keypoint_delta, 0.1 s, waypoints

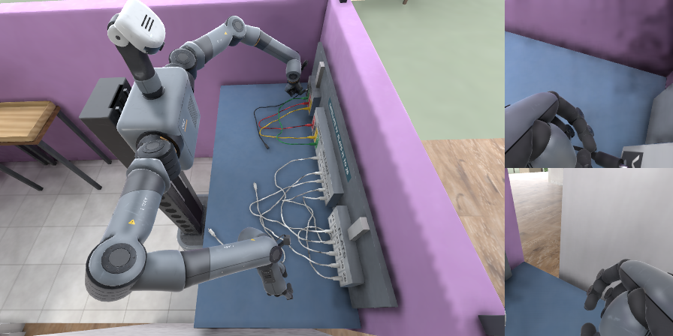R 79 842 87, 40 91 11, 10 8 -99, 6, tips 17 31 108, 25 62 109, 6 44 75, -13 40 66. L 239 916 1078, 60 80 -8, 59 -51 -63, 0, tips 13 -40 107, 24 -49 110, 6 -45 63, -14 -43 57. Base. Camera 984, -3 85 53, 100 4 0

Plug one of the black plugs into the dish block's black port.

R501500500500501495498500504t500500500i500501500m500499499r500500500 L501502500503498497498502503t505494497i500508494m500500500r500500500
